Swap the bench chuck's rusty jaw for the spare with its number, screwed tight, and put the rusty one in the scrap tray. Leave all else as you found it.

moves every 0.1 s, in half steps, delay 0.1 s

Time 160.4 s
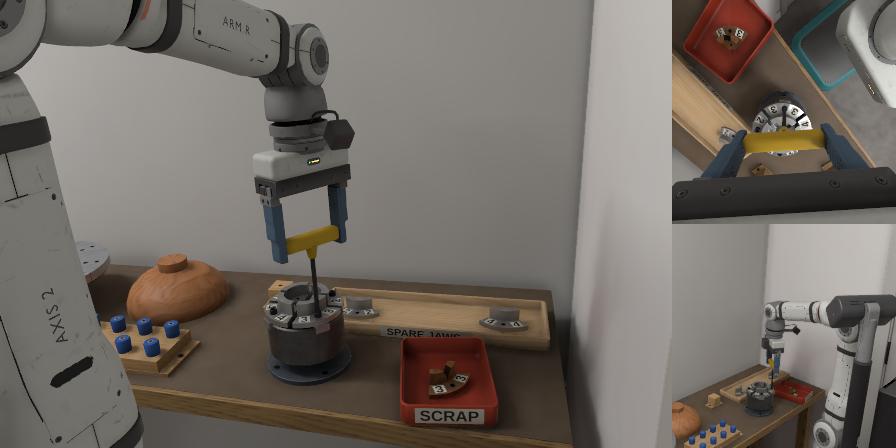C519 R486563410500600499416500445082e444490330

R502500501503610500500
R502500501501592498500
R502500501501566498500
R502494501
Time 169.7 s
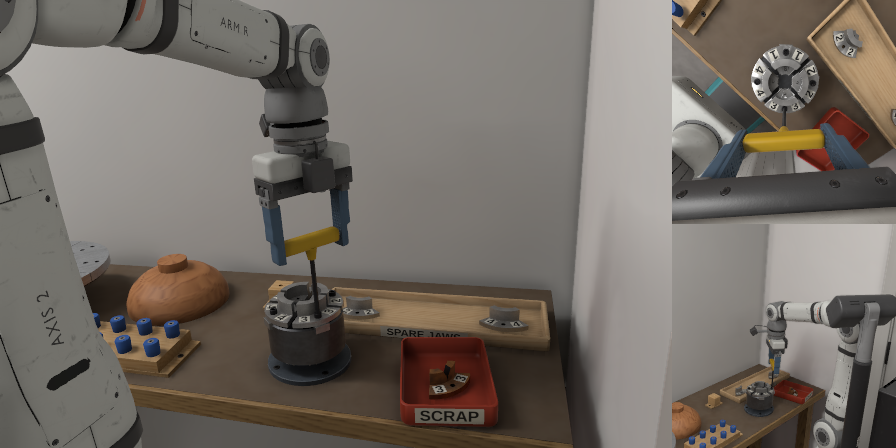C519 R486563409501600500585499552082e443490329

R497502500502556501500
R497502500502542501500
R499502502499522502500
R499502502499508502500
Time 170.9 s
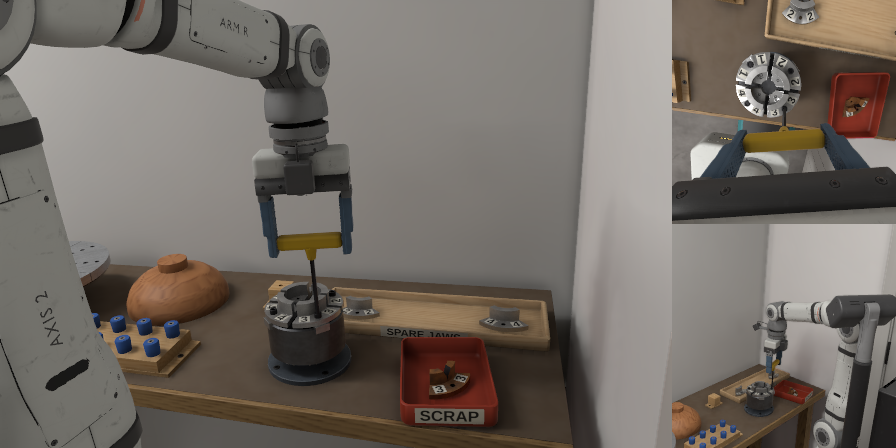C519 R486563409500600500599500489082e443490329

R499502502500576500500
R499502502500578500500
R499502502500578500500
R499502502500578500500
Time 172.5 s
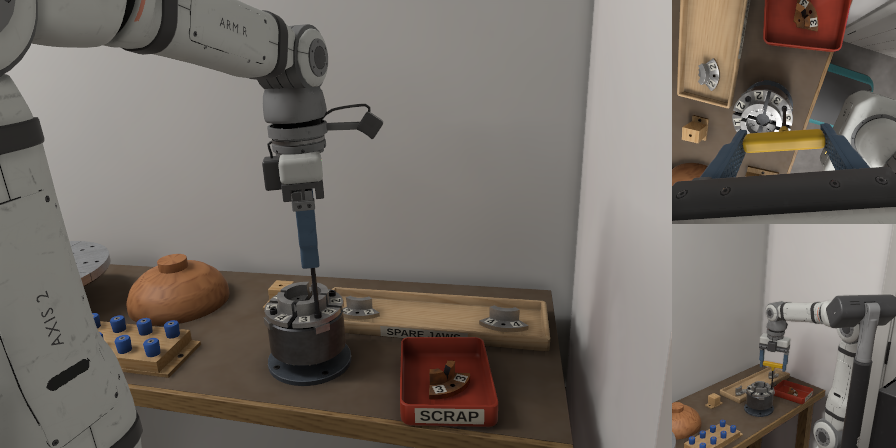C519 R486563410500600501504501400082e443490329

R500502503500578500500
R502502501498574499500
R502502501498558499500
R502502501500536500500
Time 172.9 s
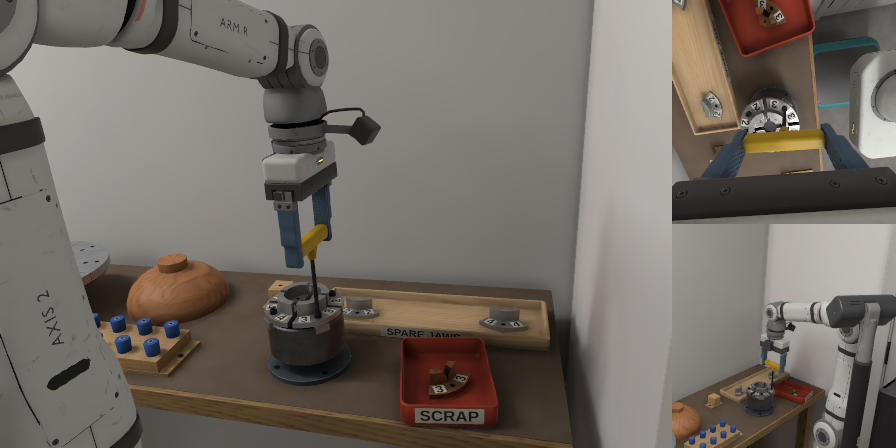C519 R486563410500600501461501408082e443490329

hold
hold
R499502502497510500500
hold
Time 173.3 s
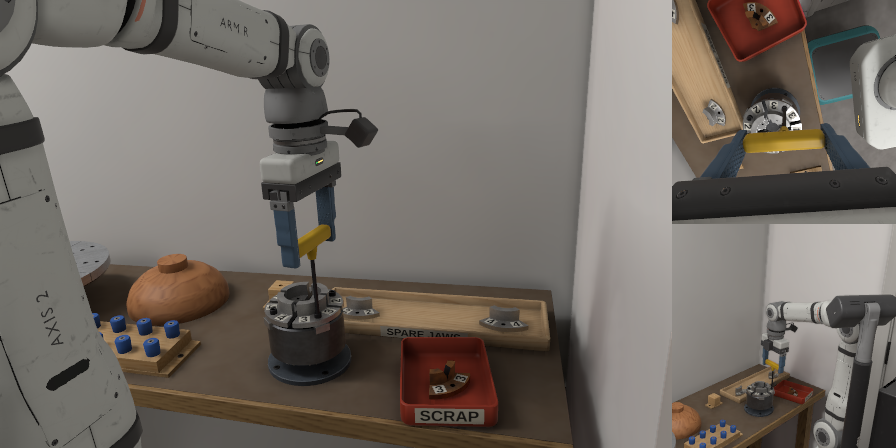C519 R486563410500600501454501411082e443490329

hold
R500500500499492502500
R500500500499476502500
R500498500500478500500
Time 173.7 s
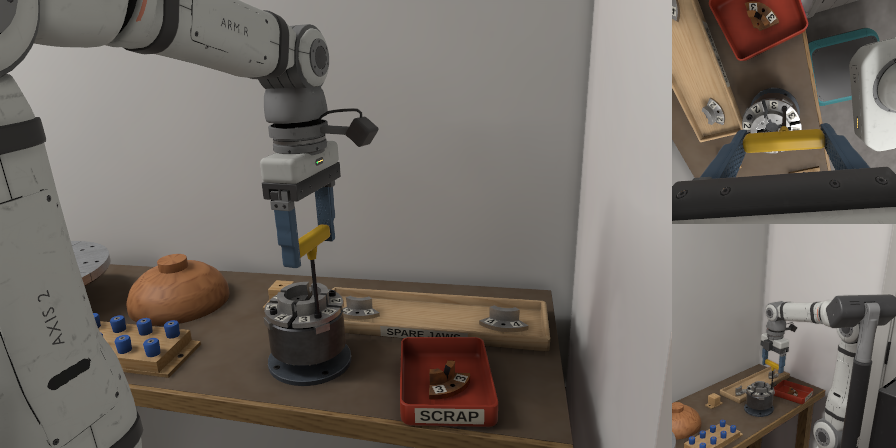C519 R486563410500600500459500409082e443490329

R500494500500490500500
R500482500
R499470504
R495454516500498500500
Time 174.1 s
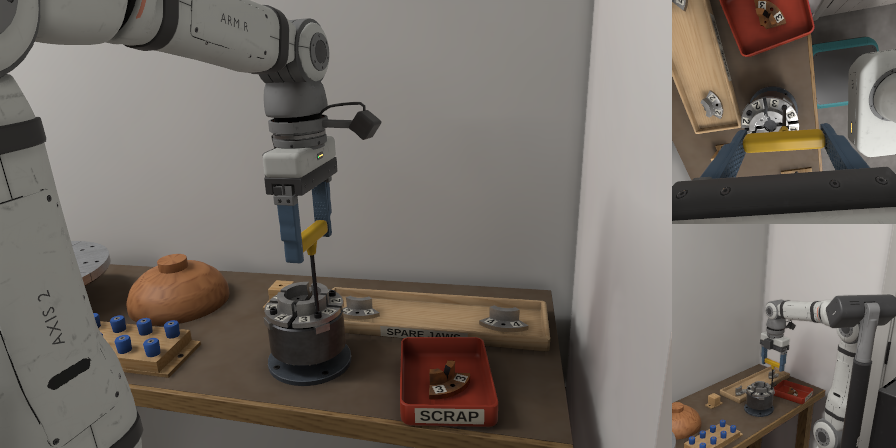C519 R486561410500600500465500406082e443490329

R489446531
R478462561500496500500
R470488585500494500500
R466512597500494500500
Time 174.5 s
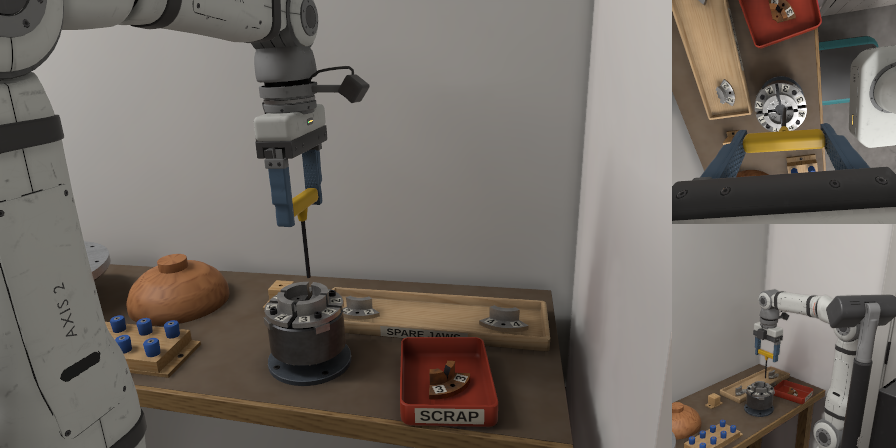C519 R483552419500600500467500405082e445490333

R466524597500494500500
R466532594502494501500
R468536594502494501500
R468540591502494501500
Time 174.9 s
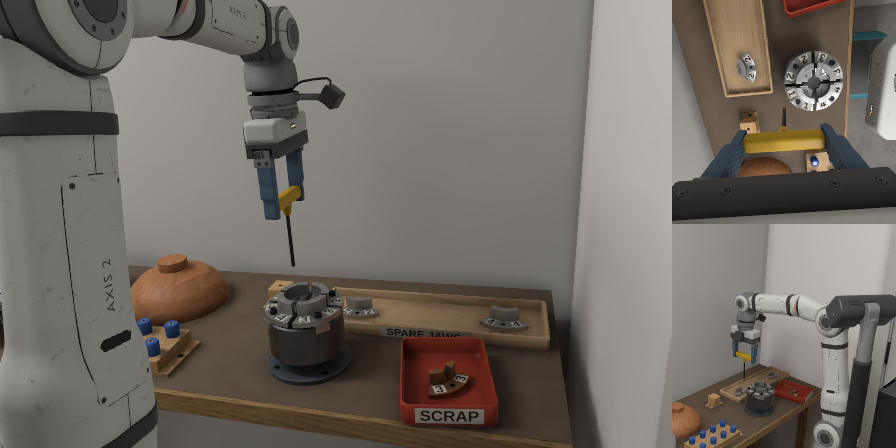C519 R476557439500600499471499404082e450491349

R469544590501494498500
R470548585501494498500
R472546577
R480538555502496501500
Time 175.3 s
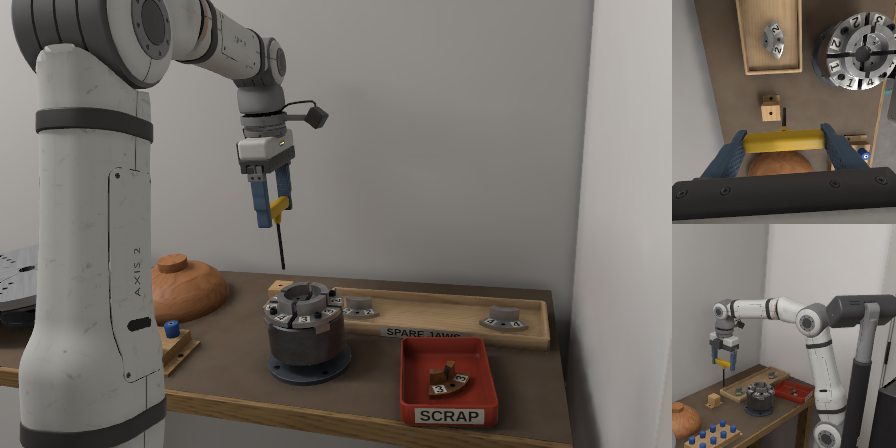C519 R469568459501600499475500403082e452496369

R489526531
R496514512
hold
hold
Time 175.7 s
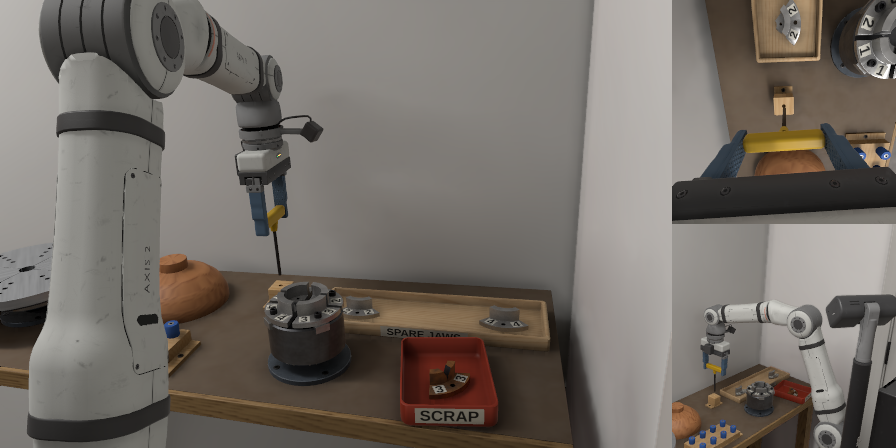C519 R467571463500600500477500403082e452497373

hold
R499510502
R499520502
R499524502
R500520500
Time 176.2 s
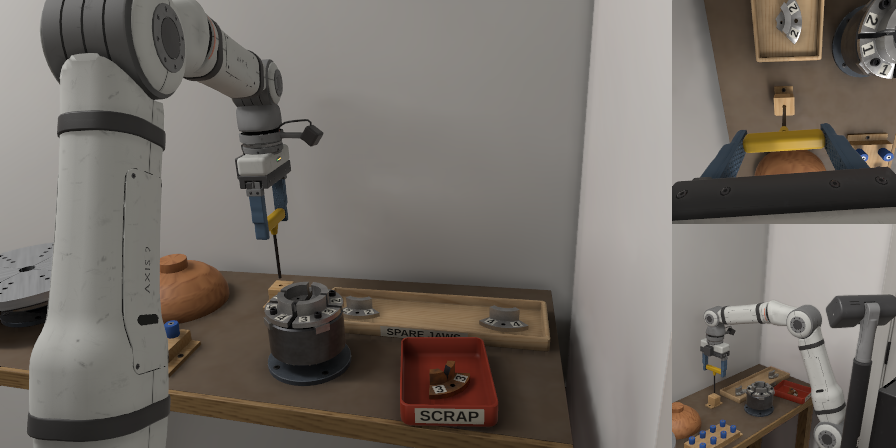C519 R467574463500600500477500403082e453498374

R500516500
R500512500
hold
hold
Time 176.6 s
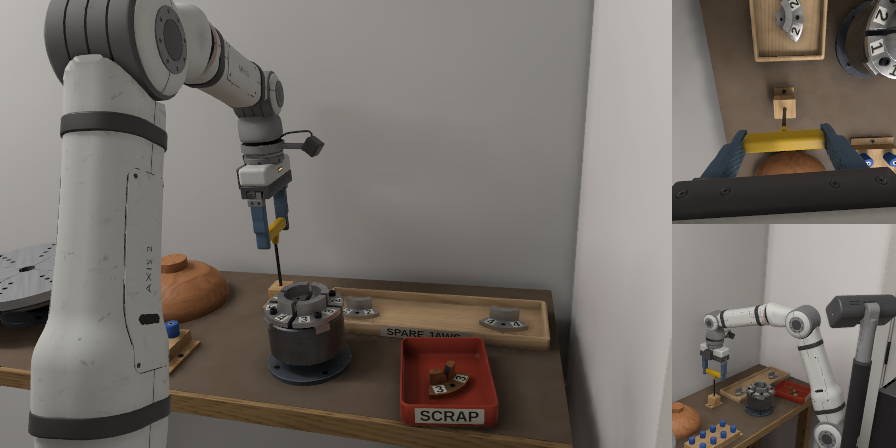C519 R467577463500600500477500403082e453498375

R500500500
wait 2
R500506500
R501516498
R501528498
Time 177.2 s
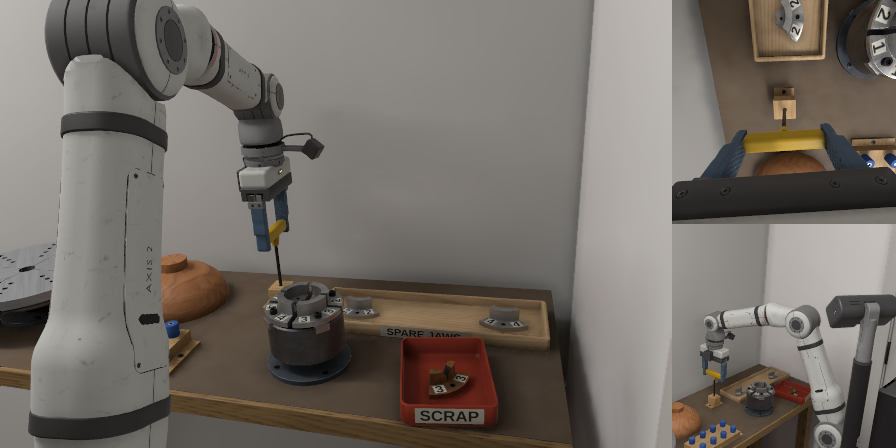C519 R467578463500600500477500403082e453498375

R498532499
R498528499
R500518500
R500510500
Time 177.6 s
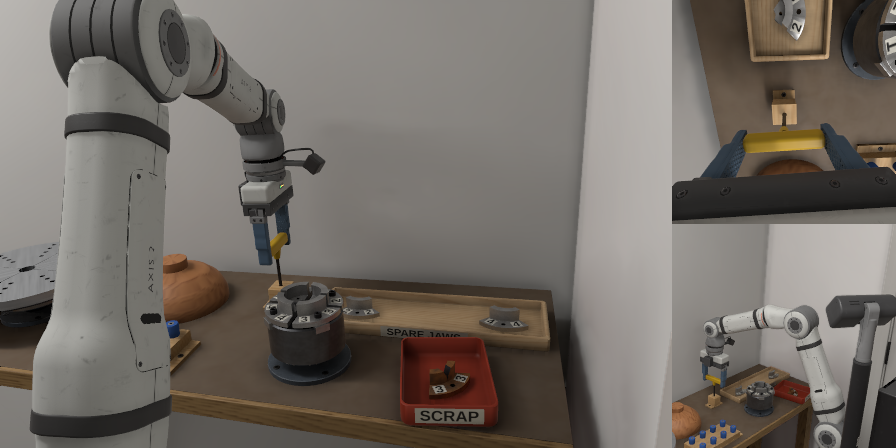C519 R467584463500600500477500403082e453499376

hold
hold
R500500500500500500515
hold
hold
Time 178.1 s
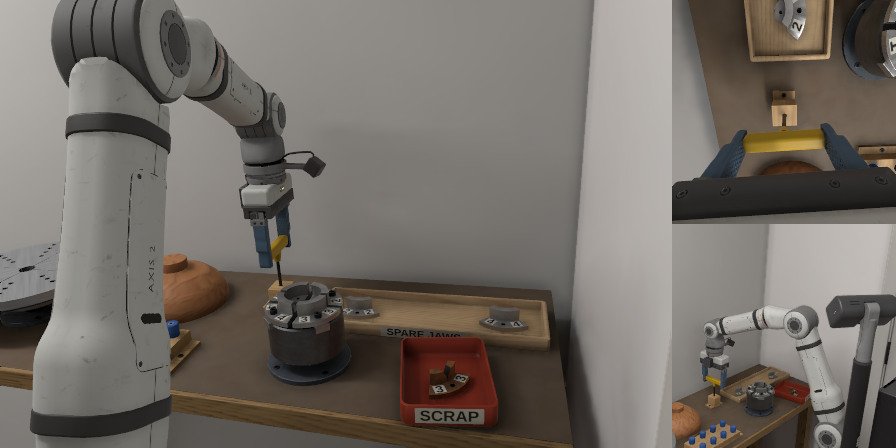C519 R467585463500600500477500403082e453499377

hold
hold
hold
R500496500
R500484500
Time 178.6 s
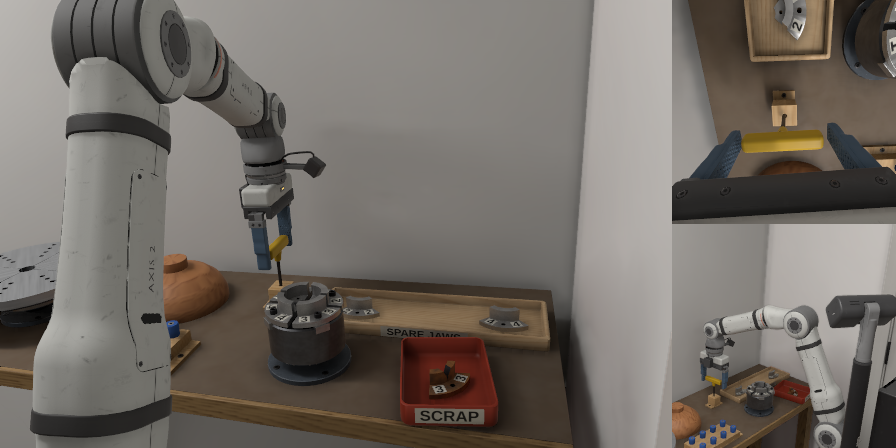C519 R467585463500600500477500403097e453499377

R500464500
R500436500
R500416500
R500424500
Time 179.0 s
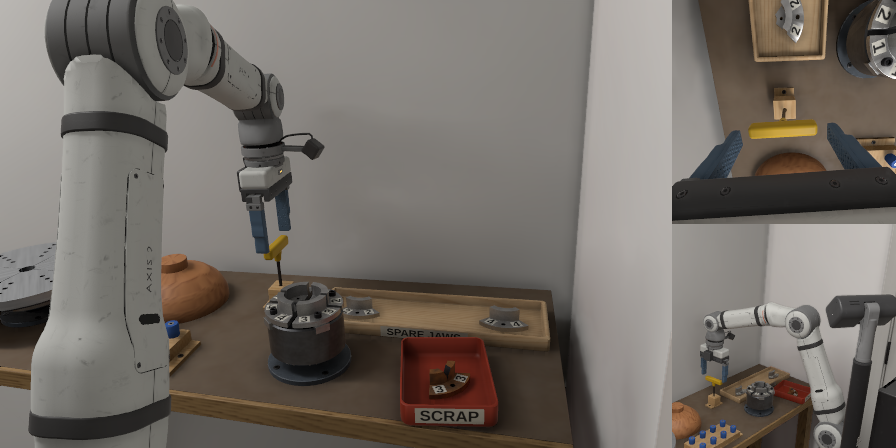C519 R467575463500600500477500403097e453498375

R500448500
R500476500
hold
hold
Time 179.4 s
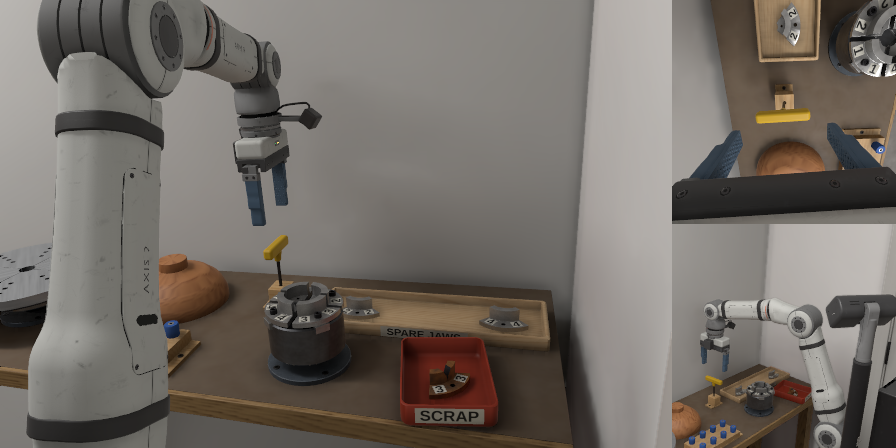C519 R467566463500600500477500403097e452497373

R500500500
hold
hold
hold
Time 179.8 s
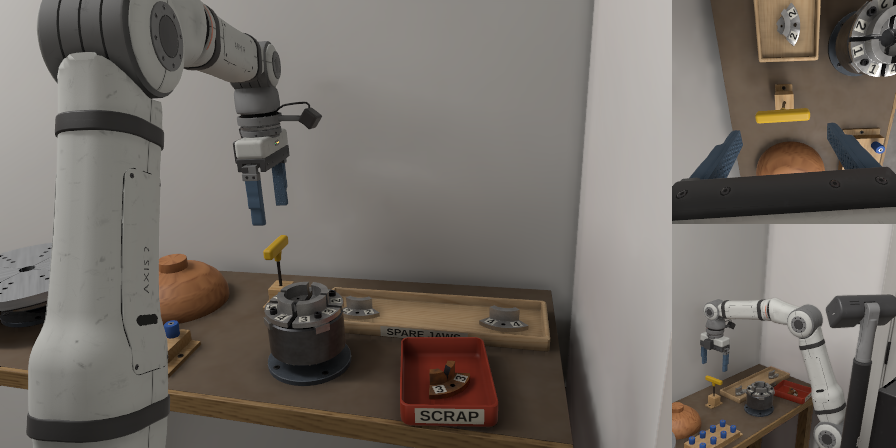C519 R467566463500600500477500403097e452497373

hold
hold
hold
hold
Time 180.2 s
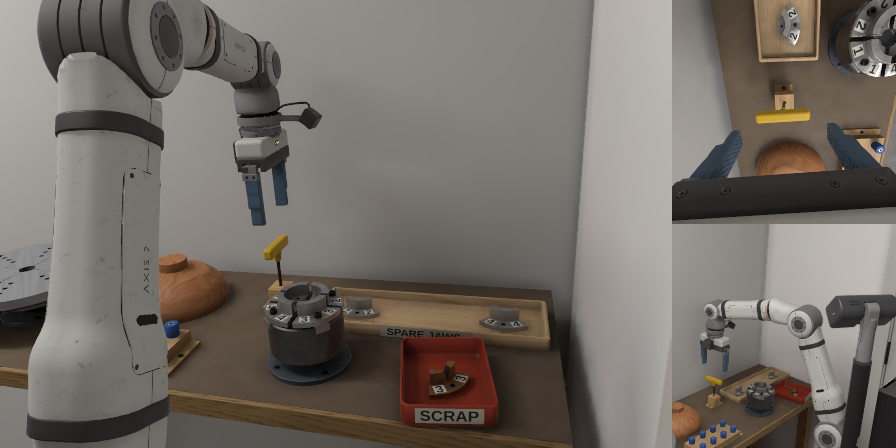C519 R467566463500600500477500403097e452497373

done
